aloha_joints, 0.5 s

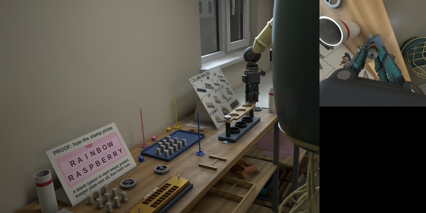R joints 14 113 117 108 100 39 -34, 352 -799 129, 0 -1 -100, -53 85 -1, 25. Torso joints 801. Camera 140 784 558, 42 -87 -27, -91 -41 -8
[0.246, 1.967, 2.034, 1.881, 1.749, 0.684, -0.587, 0.22, 0.801]

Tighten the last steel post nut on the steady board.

[0.141, 1.985, 2.091, 1.871, 1.807, 0.621, 0.431, 0.11, 0.801]
